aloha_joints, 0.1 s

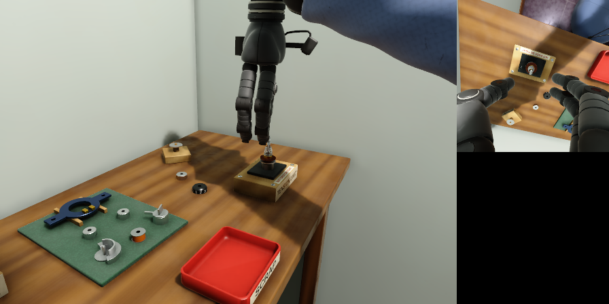R joints 21 -6 -12 90 -3 -111 -128, 795 -52 123, 1 1 -100, -81 58 -1, 70, tips 0 -47 175, 15 46 177, -15 45 176. Torso joints 931. Base. Camera 287 188 289, 88 -31 -37, -33 -94 1
[0.371, -0.106, -0.206, 1.571, -0.061, -1.940, -2.232, 0.46, 0.000, -0.047, 0.175, 0.015, 0.046, 0.177, -0.015, 0.045, 0.176, 0.931, 0.000, 0.000, 0.000]

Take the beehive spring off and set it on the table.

[0.361, -0.097, -0.201, 1.560, -0.067, -1.920, -2.233, 0.46, 0.000, -0.047, 0.175, 0.015, 0.046, 0.177, -0.015, 0.046, 0.177, 0.931, 0.000, 0.000, 0.000]
